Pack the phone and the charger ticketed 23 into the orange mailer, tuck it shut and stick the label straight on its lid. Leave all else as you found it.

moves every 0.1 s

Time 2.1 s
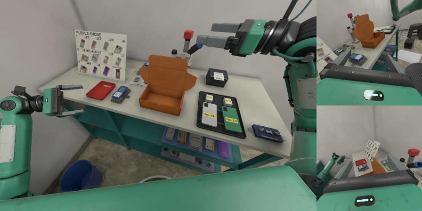C547 R535523348420507560560494580110e639587299 L413584341594510532524544413110e369631247

R500499499 L500499499
B498503495
B495509483
B490519467
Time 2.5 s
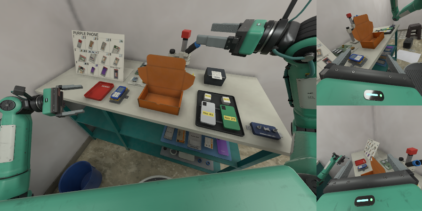C547 R534523348420507560560494580110e639586299 L413584341594511532524544413110e368631247

B485528452
B481535440
B480539432
B480541428
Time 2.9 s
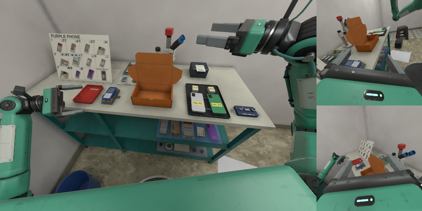C547 R535523348420507560560494580110e639586305 L413584341594511532524544413110e370631245

B480540430
B482536437
B484530448
B489521462
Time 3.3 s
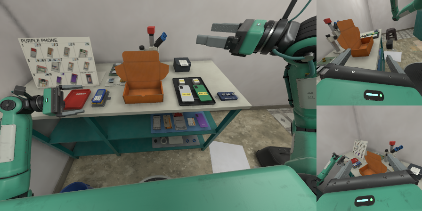C547 R535523348420507560560494580110e640587303 L413584342594510532524544413110e370631247

B493511479
hold
hold
hold
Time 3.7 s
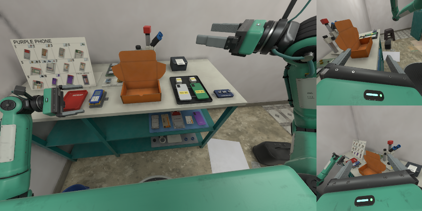C547 R535523348420507560560494580110e639587299 L413584341594511532524544413110e369631247

hold
hold
hold
hold
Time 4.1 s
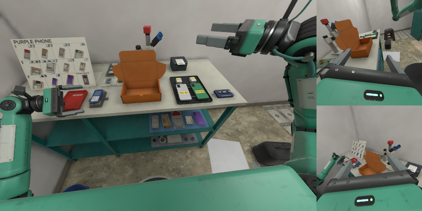C547 R535523348420507560560494580110e639586299 L413584341594510532524544413110e369631247

R503507503498502499475
R507515507496505498500
R512527513493508496500
R515537517490511495500
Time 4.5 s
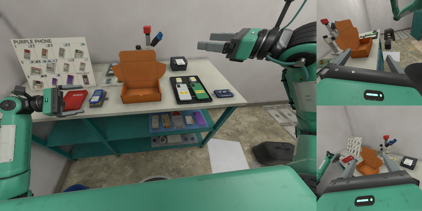C547 R538531353426515566566498575085e641587296 L413584341594510532524544413110e369631247

R518543521488513494500
R520546522487514493500
R520548522486515493500
R520547522486515493500
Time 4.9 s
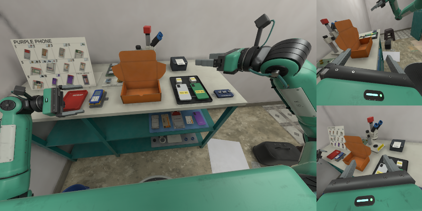C547 R546551362443535574580504560085e645587290 L413584341594511532524544413110e369631247

R520547522487514493500
R520547521487514493500
R520547520487515493500
R520546520487515493500
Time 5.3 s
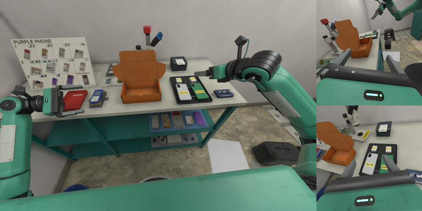C547 R554569370460552576590505543085e644589290 L413584341594511532524544413110e369631247

R520546520486514493500
R521546520486514494500
R520543519488514494500
R518539516489513494500
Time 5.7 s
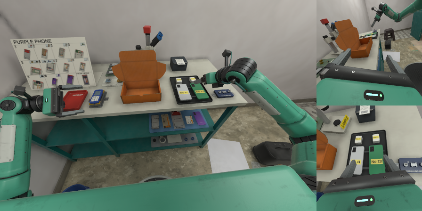C547 R563591380483570569598503521085e640593293 L413584341594511532524544413110e369631247

R512529511492509495500
R508518507495506497500
R504508503497503498500
hold
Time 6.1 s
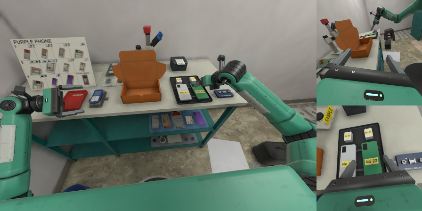C547 R566598383491575565599500513085e638595296 L413584341594511532524544413110e369631247

R500499499500500500500
hold
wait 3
R501499498
hold
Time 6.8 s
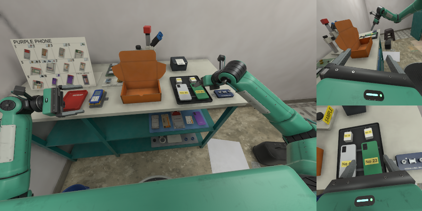C547 R566598382491576565599500513085e638595296 L413584341594511532524544413110e369631247

hold
hold
R500504502
R500510504
R500517507500501500500
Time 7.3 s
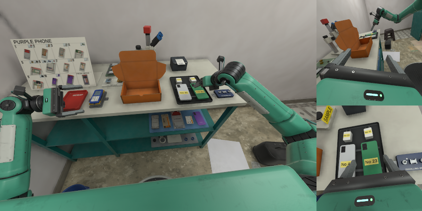C547 R566600383491576565599500513085e638596296 L413584341594510532524544413110e369631247

R501521510
R500522510
R499519508
R499514506
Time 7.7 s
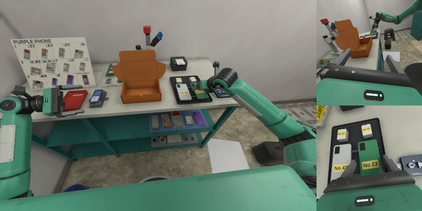C547 R567608387492576565599500513085e636600295 L413584341594511532524544413110e369631247

R500511504
R500506502
hold
hold
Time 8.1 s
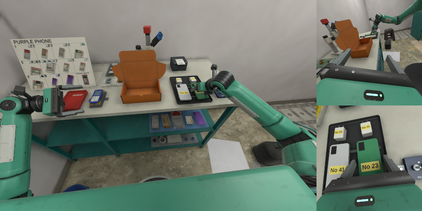C547 R566612389492576565599500513085e636601295 L413584341594511532524544413110e369631247

hold
R501498499500500500460
R501498499500500500460
R500499499500500500460
R500499499500500500490
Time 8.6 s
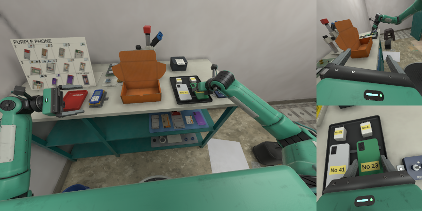C547 R566612389492576565599500513072e636601295 L413584341594511532524544413110e369631247

R500495499500500500490
R500487499500500500490
R497475499500498500500
R492464498501495500500
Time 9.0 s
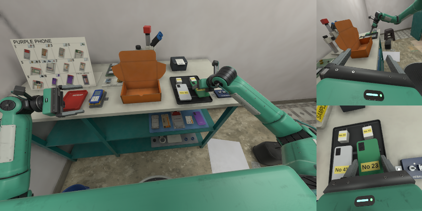C547 R565605389491576565599500515072e635600297 L413584341594511532524544413110e369631247

R482462496501489500500
R468469494500482500500
R458479493500476500500
R455486492500473500500
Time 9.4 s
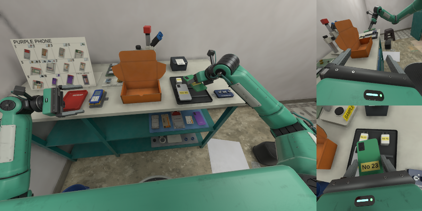C547 R554595387476576561593500536072e631596304 L413584341594511532524544413110e369631247

R455489491501473500500
R455490490501473501500
R455490490500473501500
R455490491500473500500
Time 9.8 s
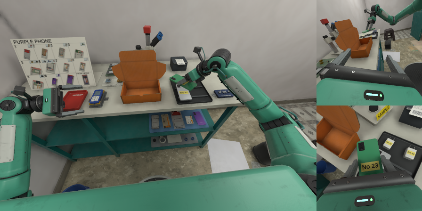C547 R532590383452576545568500573072e624597311 L413584341594511532524544413110e369631247

R454490491500473500500
R453491491500474500500
R450493492500474500500
R448495494501475500500
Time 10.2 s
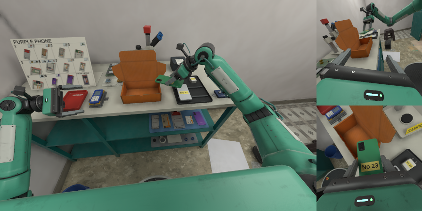C547 R515588381440576526540500592072e611596322 L413584341594511532524544413110e369631247

R447496497501476501500
R447498499500479501500
R447500500500481500500
R447502500501482500500
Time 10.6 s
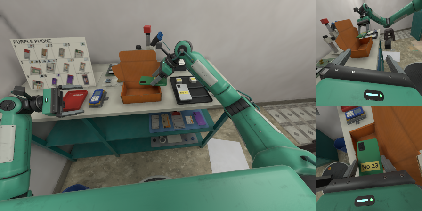C547 R489588381435576504506500600072e592594332 L413584341594511532524544413110e369631247

R450504500501485501500
R454508500500489501500e456500510
R463509500500493500500
R474508500500496500500
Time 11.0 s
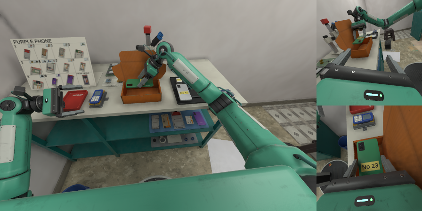C547 R471592381435576493490500600072e575593337 L413584341594510532524544413110e370631247

R486504500
hold
hold
hold
hold
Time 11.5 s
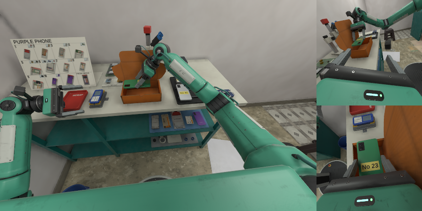C547 R469593382435576493490500599072e572593338 L413584341594510532524544413110e369631247

hold
R502498499
hold
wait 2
R503507500
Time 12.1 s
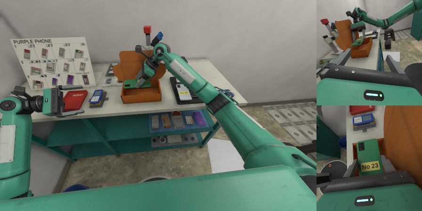C547 R469593382435576493490500600072e572593338 L413584341594510532524544413110e369631247

R505518501
R505531501
R503538501
R502536500
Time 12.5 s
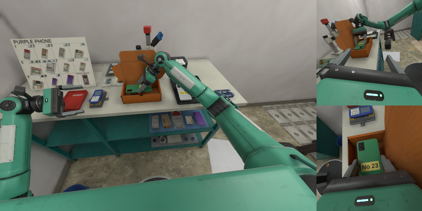C547 R470605382435576493490500599072e574599335 L413584341594510532524544413110e369631247

R501528499
R501519499
R501512499
R501505499
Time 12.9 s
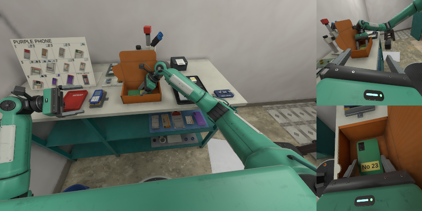C547 R470615382435576493490500600072e575603333 L413584341594510532524544413110e369631247

hold
hold
R501499499501500501510
hold
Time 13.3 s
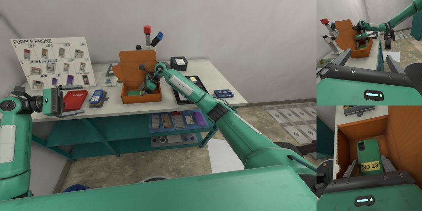C547 R470615382435575494490500600081e575604332 L413584341594510532524544413110e369631247

R502499499500500500500
hold
R501498499
R506493500
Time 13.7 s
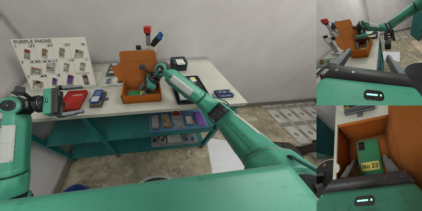C547 R470615382435576494490500600082e575604332 L413584341594510532524544413110e369631247

R513486501
R522475502e511493502
R529468502
R535464501500502500500
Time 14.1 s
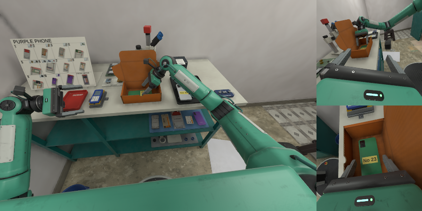C547 R478606383435575494490500600082e580600333 L413584341594510532524544413110e369631247

R539464501500505500500
R543468499500512500500
R546474497500518500500
R548478496500522500500
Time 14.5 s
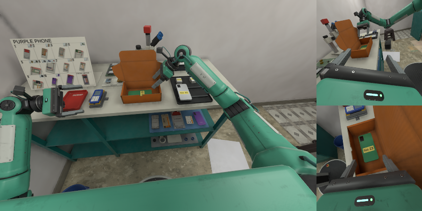C547 R495593383435575505506499600082e595596331 L413584341594510532524544413110e369631247

R547481497500524500500
R541486501500524501500e532499484
R535490505500525501500e525501485
R531495509500526501500
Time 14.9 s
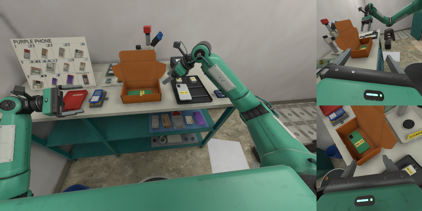C547 R511587383438575524536499593082e609595324 L413584341594510532524544413110e369631247

R528497511501526501500
R525500514501526501500
R523501516501527501500
R521503516501527501500
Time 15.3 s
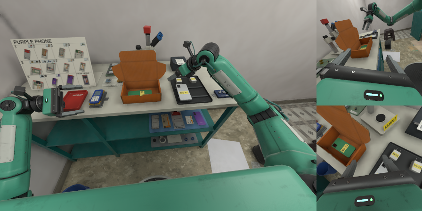C547 R523586389453574549572499569082e615595320 L413584341594510532524544413110e369631247

R520504517501527501500
R519505517502527501500
R519505517502527501500
R519507518501527501500
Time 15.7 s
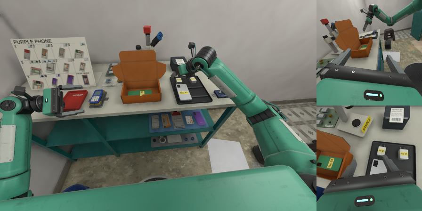C547 R532589397475572565593499536082e614596320 L413584341594510532524544413110e369631247

R518509520501525501500
R514517523501520501500
R509523525501514500500
R505521521501508500500
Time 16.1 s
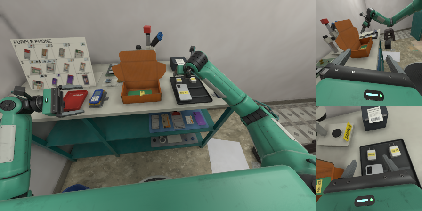C547 R537594405493571570600500509082e609599322 L413584341594510532524544413110e369631247

R502515514
R500507506
hold
hold
